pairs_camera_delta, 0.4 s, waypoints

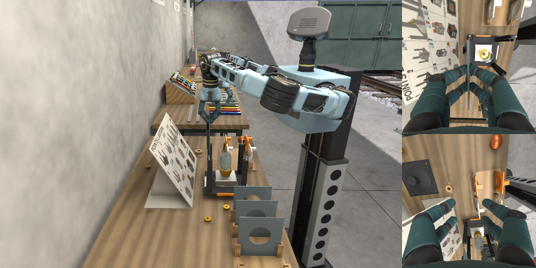R 103 -164 1367, 0 92 39, 99 6 -15, 45, tips 19 -31 131, 19 31 131, -19 31 131, -19 -31 131. L 34 -61 1049, -1 89 45, 100 2 -2, 0, tips 19 5 130, 19 -7 131, -19 -7 131, -19 6 130. Base. Camera 676, 0 -92 -39

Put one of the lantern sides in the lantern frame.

R: position x=+0 y=+0 z=+0 rotation rx=+0.1 ry=+0.0 rz=+0.0 grip=+1 thumb thumb_x=+0 thumb_y=+0 thumb_z=+0 index index_x=+0 index_y=+1 index_z=+0 middle middle_x=+0 middle_y=+1 middle_z=+0 ring ring_x=+0 ring_y=-1 ring_z=+0 | L: position x=+0 y=+8 z=+4 rotation rx=+0.0 ry=+0.7 rz=+1.0 thumb thumb_x=+0 thumb_y=-19 thumb_z=-11 index index_x=+0 index_y=+28 index_z=-19 middle middle_x=+0 middle_y=+28 middle_z=-19 ring ring_x=+0 ring_y=-27 ring_z=-18 | base forward=+0 left=+0 turn_left=+0.0
